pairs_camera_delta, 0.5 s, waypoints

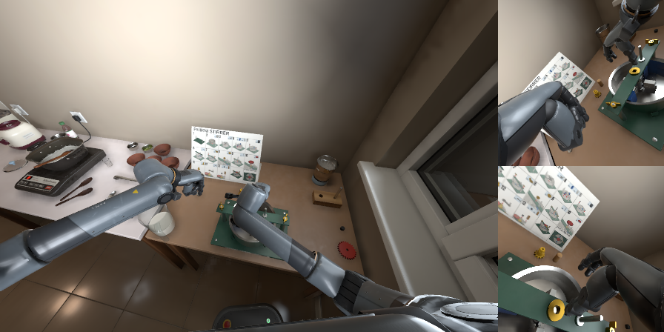R 40 150 720, 6 68 73, 33 -70 63, 68, tips 17 4 126, 28 90 125, 6 87 125, -13 40 66. L -203 103 665, 1 70 72, -59 58 -56, 0, tips 24 -44 81, 23 -47 123, 6 -43 75, -13 -40 67. Base. Head -4 46. Camera 799, 0 -70 -72

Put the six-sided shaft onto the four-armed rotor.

R: position x=+104 y=-66 z=+27 rotation rx=-0.3 ry=+6.4 rz=+2.8 grip=-27 thumb thumb_x=+0 thumb_y=+12 thumb_z=-2 index index_x=-1 index_y=-16 index_z=+0 middle middle_x=+0 middle_y=-16 middle_z=+0 ring ring_x=+0 ring_y=+0 ring_z=-1 | L: position x=+0 y=+0 z=+0 thumb thumb_x=+0 thumb_y=+0 thumb_z=+0 index index_x=+0 index_y=+0 index_z=+0 middle middle_x=+0 middle_y=+0 middle_z=+0 ring ring_x=+0 ring_y=+0 ring_z=+0 | base forward=+0 left=+0 turn_left=+0.0
